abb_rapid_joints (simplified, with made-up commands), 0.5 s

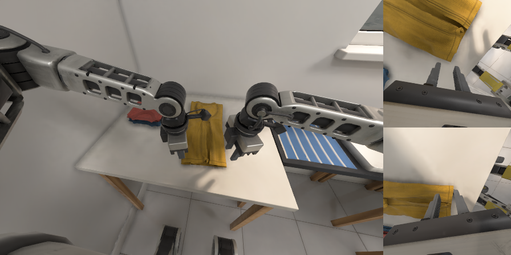R joints 80 34 -84 115 -100 89 -31, 386 -77 80, 6 8 -100, -93 -35 -8, 32. L joints 103 34 -110 121 88 -72 13, 365 92 78, 8 -3 -100, -95 -29 -7, 32. Torso joints 301. Base. Camera 121 14 437, 70 12 -70, 17 -99 0
T_ROB_R: MoveAbsJ [79.6,34.0,-83.7,114.8,-100.4,89.0,-30.7], v10, fine, tool0;
T_ROB_R: g_MoveTo 32.5;
T_ROB_L: MoveAbsJ [102.7,33.8,-109.6,120.9,87.9,-71.8,13.2], v10, fine, tool0;
T_ROB_L: g_MoveTo 31.6;
Set_torso [301.3];
Set_base [0.0,0.0,0.0];

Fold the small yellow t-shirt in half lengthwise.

T_ROB_R: MoveAbsJ [77.4,32.2,-84.5,118.0,-104.8,88.8,-12.9], v50, fine, tool0;
T_ROB_L: MoveAbsJ [101.0,32.9,-110.1,122.5,84.6,-69.9,6.5], v40, fine, tool0;
Set_base [0.2,0.0,0.0];
